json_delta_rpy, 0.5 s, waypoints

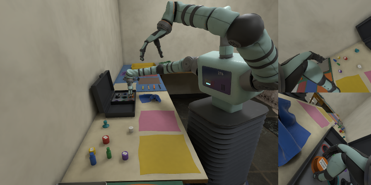R 419 -594 32, 0 0 -100, 48 88 0, 52, tips 13 7 104, 18 71 105, 3 71 106. L 497 -39 449, 0 0 -100, -100 0 0, 81, tips 13 10 103, 18 -89 104, 3 -90 105. Base. Camera 807 548 548, -35 -86 -38, -92 39 -4

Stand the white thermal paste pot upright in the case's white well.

{"right": {"position": {"x": 3.2, "y": 15.4, "z": 54.9}, "grip": 0.60, "thumb": {"thumb_x": 0.0, "thumb_y": 2.0, "thumb_z": 0.0}, "index": {"index_x": 0.0, "index_y": -2.0, "index_z": 0.0}, "middle": {"middle_x": 0.0, "middle_y": -2.0, "middle_z": 0.0}}, "left": {"position": {"x": -0.4, "y": 0.5, "z": -0.7}}}
